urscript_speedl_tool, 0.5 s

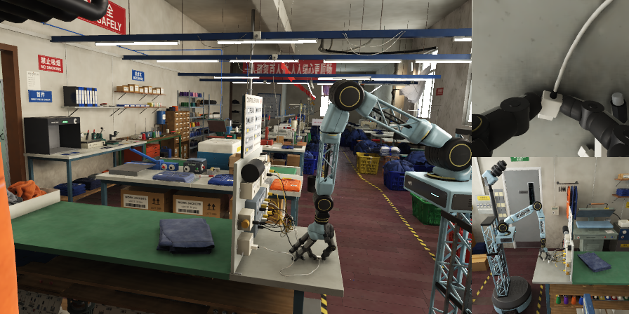R 404 679 1464, 4 99 15, -100 5 -1, 17, tips 0 -21 175, 30 119 162, 0 20 176, -30 120 161. Base. Camera 702, 0 15 99, 100 -3 0

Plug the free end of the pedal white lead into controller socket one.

speedl(in_tool([-0.005, -0.001, -0.029, 0.00, 0.00, 0.00]), a=5)
rq_move(253)
set_thumb([0.000, 0.005, -0.002])
set_index([0.000, -0.018, 0.014])
set_middle([0.000, -0.005, -0.002])
set_ring([0.000, -0.024, 0.016])
set_base([0.000, 0.000, 0.000])
